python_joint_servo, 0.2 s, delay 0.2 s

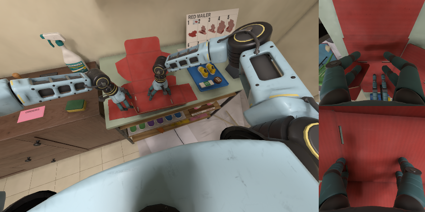R joints 95 30 -123 89 -84 58 145, 490 -112 14, 1 0 -100, -3 100 0, 112, tips 18 -66 131, 19 66 131, -19 66 131, -19 -66 131. L joints 94 32 -116 98 -81 52 59, 460 86 44, 0 -30 -95, 100 -3 0, 49, tips 19 33 131, 19 -33 131, -19 -33 131, -19 32 131. Torso joints 702. Base. Head -17 61. Camera 115 24 572, 46 -17 -87, -30 -95 3
right.servo_j([1.652, 0.519, -2.146, 1.561, -1.470, 1.007, 2.529])
right.gripper.move(0.112)
right.move_thumb(0.018, -0.066, 0.131)
right.move_index(0.019, 0.066, 0.131)
right.move_middle(-0.019, 0.066, 0.131)
right.move_ring(-0.019, -0.066, 0.131)
left.servo_j([1.634, 0.557, -2.017, 1.705, -1.421, 0.910, 1.029])
left.gripper.move(0.049)
left.move_thumb(0.019, 0.033, 0.131)
left.move_index(0.019, -0.033, 0.131)
left.move_middle(-0.019, -0.033, 0.131)
left.move_ring(-0.019, 0.032, 0.131)
torso.move(0.702)
base.move(0.000, 0.000, 0.000)
head.move(-0.305, 1.071)

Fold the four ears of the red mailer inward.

right.servo_j([1.640, 0.513, -2.151, 1.551, -1.472, 1.002, 2.517])
right.gripper.move(0.101)
right.move_thumb(0.018, -0.063, 0.133)
right.move_index(0.019, 0.059, 0.133)
right.move_middle(-0.019, 0.062, 0.133)
right.move_ring(-0.019, -0.060, 0.133)
left.servo_j([1.640, 0.278, -2.051, 1.561, -1.433, 0.965, 1.187])
left.gripper.move(0.050)
left.move_thumb(0.019, 0.034, 0.131)
left.move_ring(-0.019, 0.033, 0.131)
torso.move(0.700)
head.move(-0.302, 1.069)
